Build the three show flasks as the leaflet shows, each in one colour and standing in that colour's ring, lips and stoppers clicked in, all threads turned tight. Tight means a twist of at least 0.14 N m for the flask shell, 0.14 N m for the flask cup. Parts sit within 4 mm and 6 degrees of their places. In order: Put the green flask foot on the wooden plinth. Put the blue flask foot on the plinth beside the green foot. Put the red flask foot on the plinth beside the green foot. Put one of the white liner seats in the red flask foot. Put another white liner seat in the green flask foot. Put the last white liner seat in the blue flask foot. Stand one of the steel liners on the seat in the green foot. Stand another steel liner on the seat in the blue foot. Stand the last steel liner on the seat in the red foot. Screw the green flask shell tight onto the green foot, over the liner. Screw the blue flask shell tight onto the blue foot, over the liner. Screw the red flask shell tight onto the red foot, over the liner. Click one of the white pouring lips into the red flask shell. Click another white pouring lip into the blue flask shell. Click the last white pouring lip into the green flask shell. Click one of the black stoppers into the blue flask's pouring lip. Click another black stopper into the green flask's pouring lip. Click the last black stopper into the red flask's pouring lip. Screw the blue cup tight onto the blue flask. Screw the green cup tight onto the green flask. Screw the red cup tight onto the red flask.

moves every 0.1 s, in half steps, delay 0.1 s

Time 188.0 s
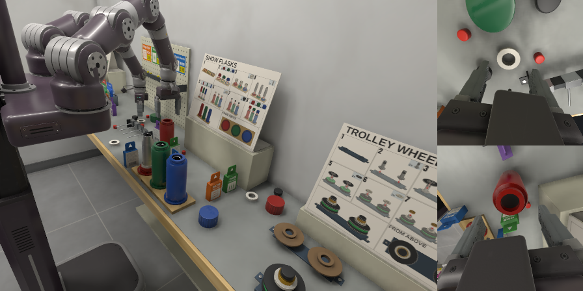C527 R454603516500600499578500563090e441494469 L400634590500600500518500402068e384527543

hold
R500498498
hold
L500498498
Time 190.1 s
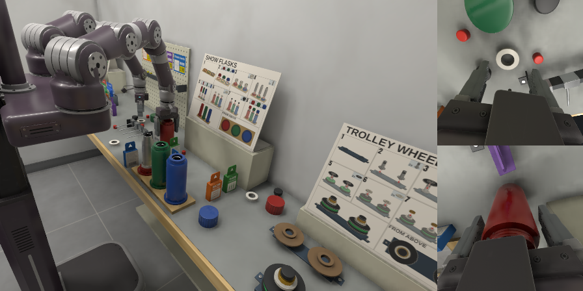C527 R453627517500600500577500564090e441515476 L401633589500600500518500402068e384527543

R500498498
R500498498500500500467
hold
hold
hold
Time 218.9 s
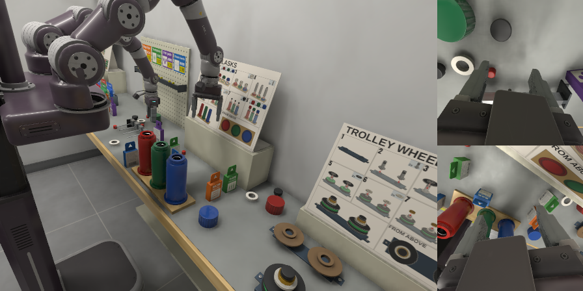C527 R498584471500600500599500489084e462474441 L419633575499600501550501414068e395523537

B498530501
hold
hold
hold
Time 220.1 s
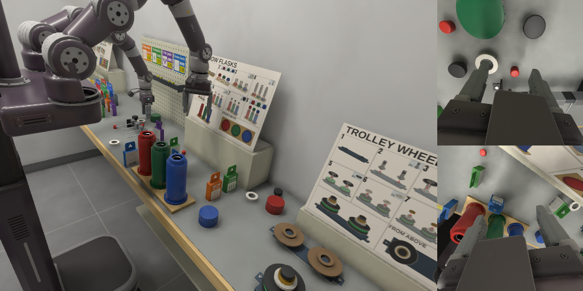C527 R490584479500600500599500489084e454474449 L410634583500600500551500414068e386523545

L490496505500508500500
L483496511500516500500
L477494515500524500500
L471494518500530500500
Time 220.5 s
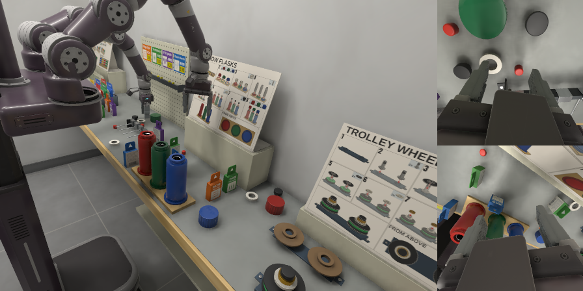C527 R490584479500600500599500489084e454474449 L408634584500600500543500410068e385523546

L469494520500534500500
L471496520500532500500
L475498515500526500500
L482498509500518500500
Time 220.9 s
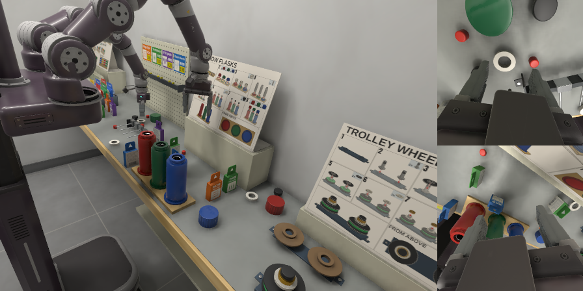C527 R490583479500600500599500489084e454474449 L402633589500600500522500402068e382523548

L490498505502510500500
hold
L498498498500500500500
hold
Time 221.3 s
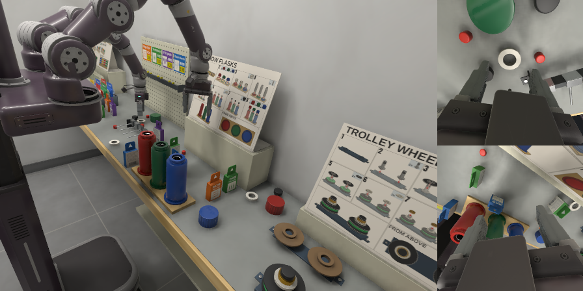C527 R490584479500600500599500489084e454474449 L401633590500600500515500401068e380523549

hold
L498528498
L498556498
L498566498
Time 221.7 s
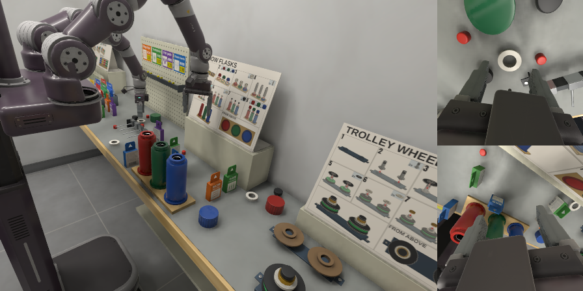C527 R490583479500600500599500489084e454474449 L400637590500600500515500401068e380525549

L498554498
L498532496
L498508498
hold
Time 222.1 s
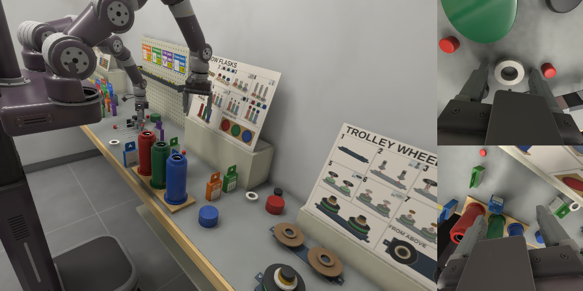C527 R490584479500600500599500489084e454474449 L400647590500600500515500401068e380536550

hold
L500498498500500500468
hold
hold
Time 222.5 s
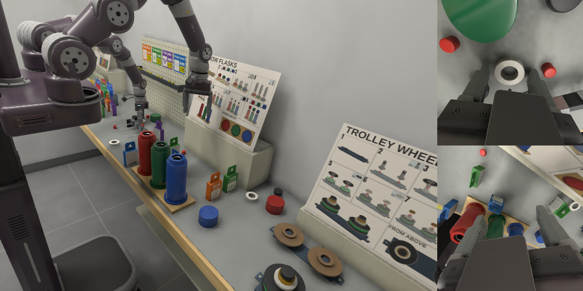C527 R490584479500600500599500489084e454474449 L400647590500600500515500401047e380536550

hold
R498498494 L500494498
R494498472500508500500 L500470496
R491496444500514500500 L502442492502500500490
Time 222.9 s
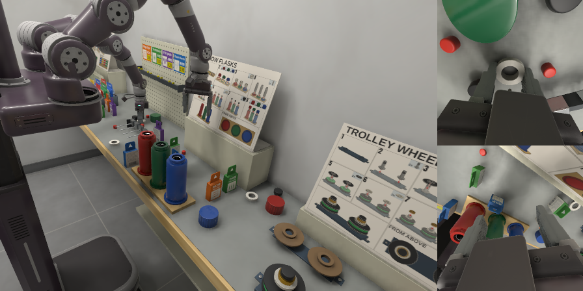C527 R490583479500600500599500489084e454474449 L400646590500600500515500401043e380536550

R487496417500520500500 L505420480
R486496399500526500500 L510412463498498500500
R484498393500528500500 L517418445
R484498393500528500500 L522430431498498502500
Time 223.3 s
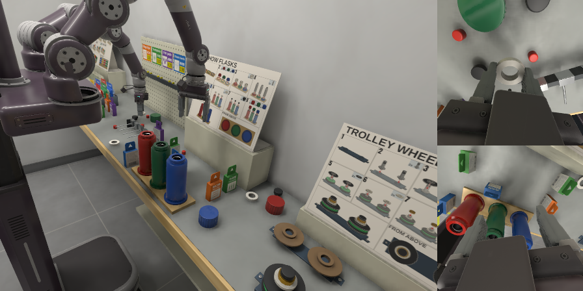C527 R487583461500600500596500473084e454469441 L402630585501600501516501401043e381520548

R484498393498528500500 L525444416498496502500
R484498393498530500500 L529454406498496500500
R482498393498530500500 L531460400498496500500
R482498393498528500500 L532464398
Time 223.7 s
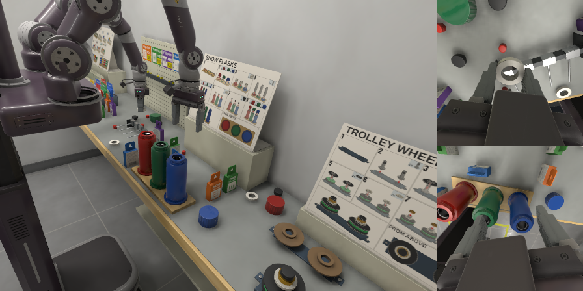C527 R484583439500600501588500453084e454465429 L408619568500600501518501402043e385504538

R482498393498528500500 L532466398498496500500
R482498393498528500500 L532468396
R484498395498528500500 L532470396498496500500
R484500399498528502500 L532472396498496500500
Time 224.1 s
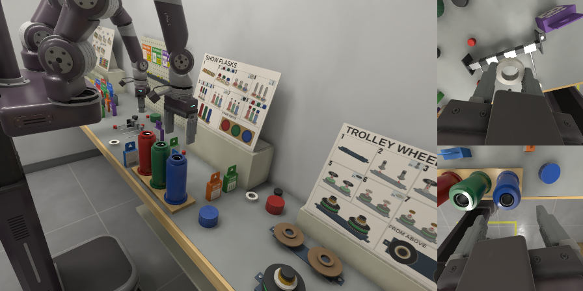C527 R481583417501600501577500436084e453462416 L415612547500600501521501402043e391494526

R485500417498522500500 L532472396498496500500
R489500441498516500500 L532472396498496500500
R492498468 L532474398
R497498488 L530476398496496500500
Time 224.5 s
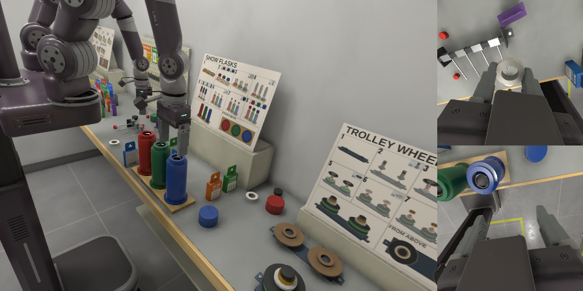C527 R479584401500600501567501426084e452462405 L422607525500600502524502403043e396487512

L530474398
L532474396498496498500
L532474396498496498500
L530474396498496500500
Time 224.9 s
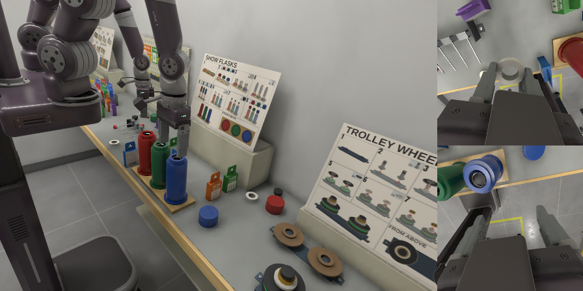C527 R479584401500600500567500426084e452462404 L430602504500600501526501404043e398483497

L532474398498496500500
R496498500 L532474398498496500500
L530474398
L532476398498496500500
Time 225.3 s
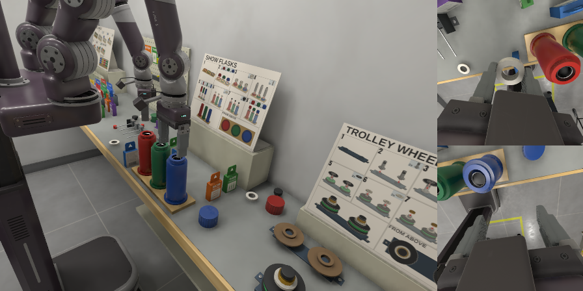C527 R479584401500600500567500426084e452462405 L437596483500600501529501404043e400480483

L531486402
L529498410498496498500
L518516435
L510528461
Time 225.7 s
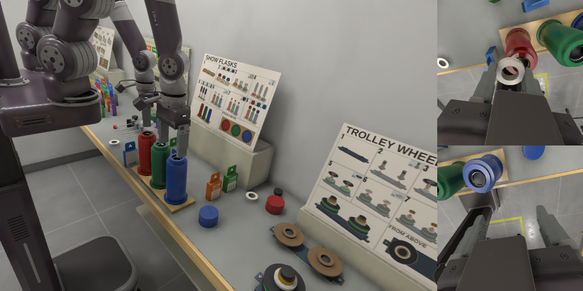C527 R479584400500600500567500426084e452462405 L444594463500600501531501405043e401481472

L503522484
L500508496498500500500
hold
hold
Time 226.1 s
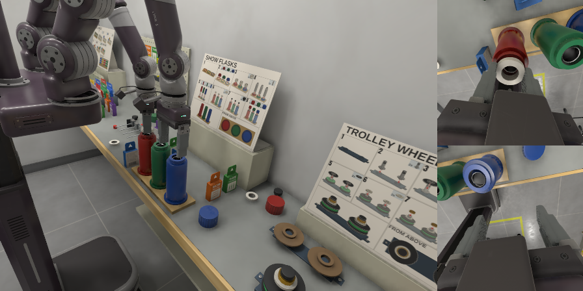C527 R479583401500600500567500426084e452462405 L445598460500600500532500405043e404485469

hold
hold
L496498500
R496496502 L496498502
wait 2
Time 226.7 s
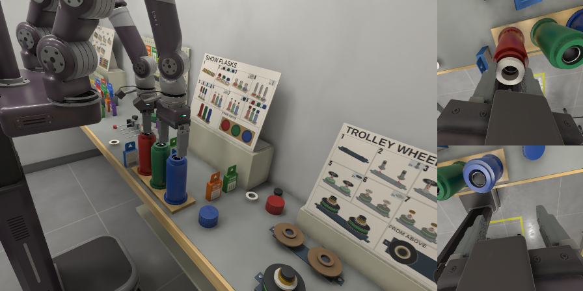C527 R479583401500600500567500426084e452462405 L444598460500600500532500405043e404485469

hold
hold
L496502498
L494506496
L494506496
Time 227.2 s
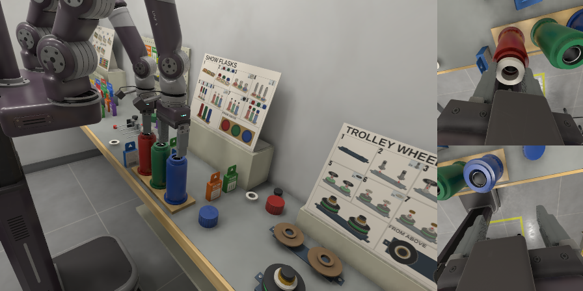C527 R479583401500600500567500426084e452462405 L444599460500600500532500405043e404485469

L496506498
L498506500
L498506502
hold
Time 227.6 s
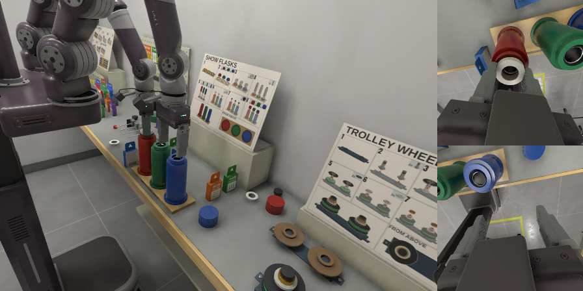C527 R479583401500600500567500426084e452462405 L444600460500600500532500405043e404486468

hold
L496500502
L496496502
hold
hold
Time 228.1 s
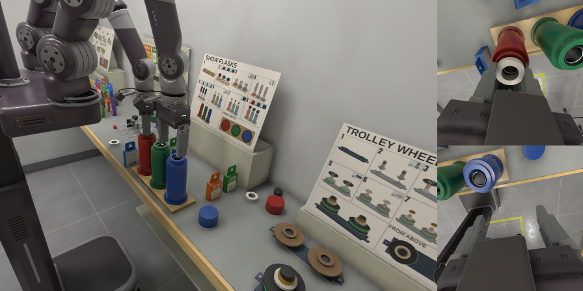C527 R479583401500600500567500426084e452462405 L444600460500600500532500405043e404486469

L498502500
L498506500
hold
hold
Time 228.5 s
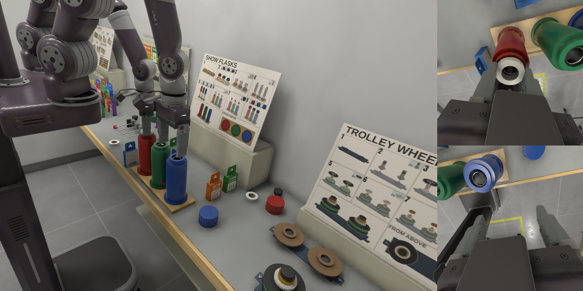C527 R479583401500600500567500426084e452462405 L444601460500600500532500405043e405487469

hold
L496504502
L496510500
L496514500
L496518500
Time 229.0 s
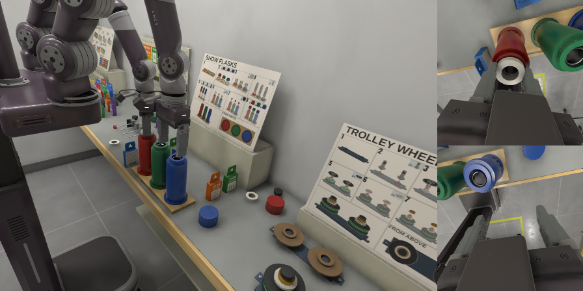C527 R479583401500600500567500426084e452462405 L444601460500600500532500405043e405487469

L496520502
L496516502
L496510502
L496504502
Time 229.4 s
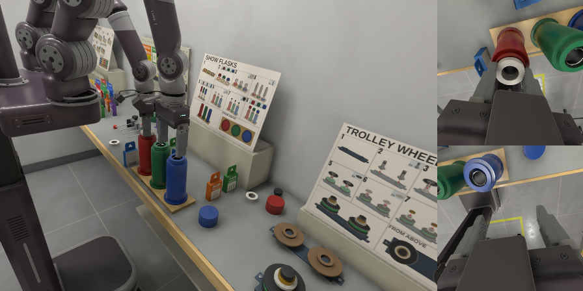C527 R478583401500600500567500426084e452462405 L444601460500600500532500405043e405487469

R500498502 L496502502
hold
hold
hold
L498498500500500500500
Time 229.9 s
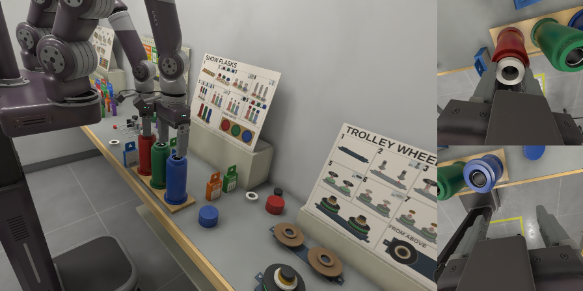C527 R479583401500600500567500426084e452462405 L444601460500600500532500405043e405487469

hold
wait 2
L496498500500500500519
hold
hold
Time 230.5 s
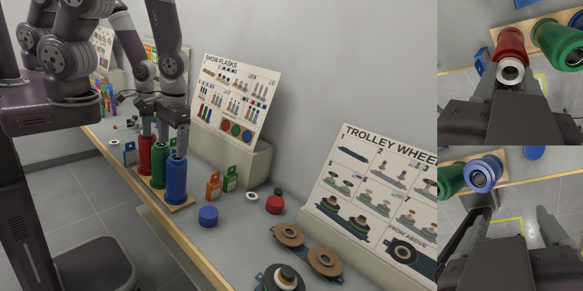C527 R479583401500600500567500426084e452462405 L444601460500600500532500405049e405487469

hold
L496492504
L489472511500498500500
L477454521500496500500
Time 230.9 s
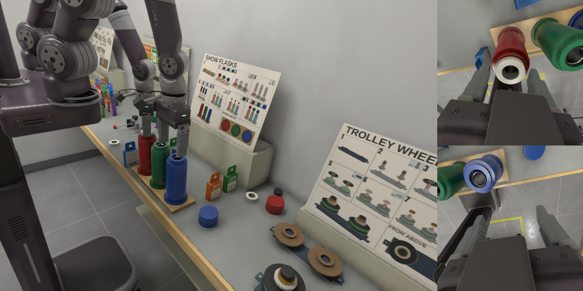C527 R479583401500600500567500426084e452462405 L444600460500600500532500405062e405487469

L460446538500492500500
L445448553500490500500
L433456564500488500500
L428466570502488502500
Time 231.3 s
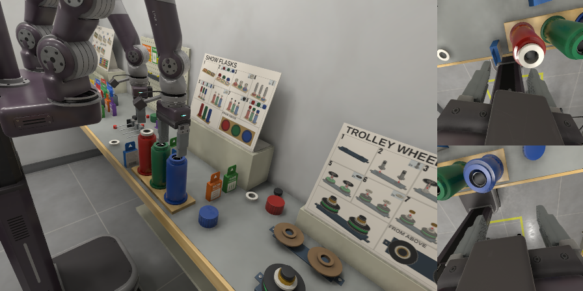C527 R479583401500600500567500426084e452462405 L435590469501600499537499407062e396477474

L424474574502488502500
L424480576502488502500
L424486576500486502500
L424490576500486502500
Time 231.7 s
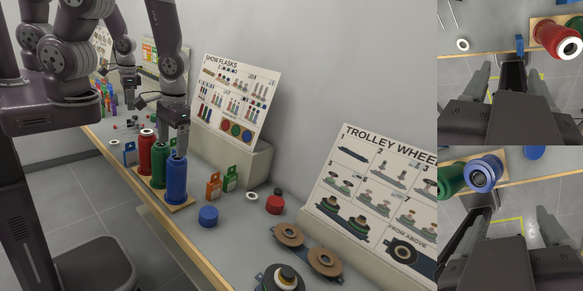C527 R479583401500600500567500426084e452462405 L420585484501600500545499411062e385468482

L422492578502486502500
L422494578502486502500
L422498576502486502500
L422498576502486502500e466490536
